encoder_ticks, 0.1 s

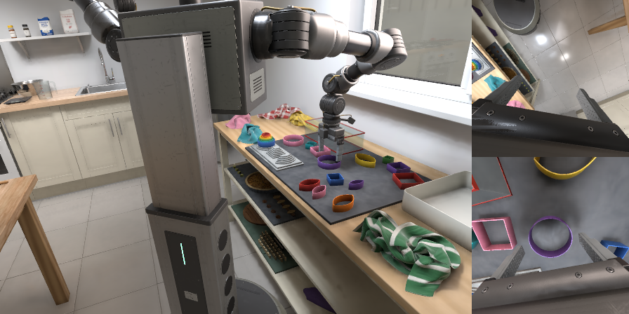R joints 78 43 -115 97 -57 -13 9, 466 -333 67, 0 0 -100, -73 -68 0, 108. L joints -7 131 11 112 -72 38 125, 379 507 499, 0 0 -100, 0 100 0, 110. Torso joints 851. Base. Camera -730 -452 589, 83 38 -40, 39 -92 -8
2931,2535,739,3147,1395,1903,2150,108,1966,3544,2168,3326,1223,2478,3470,110,851,0,0,2048

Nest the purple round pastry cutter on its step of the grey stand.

2907,2526,737,3121,1415,1898,2133,108,1965,3544,2168,3325,1224,2478,3470,110,851,0,0,2048
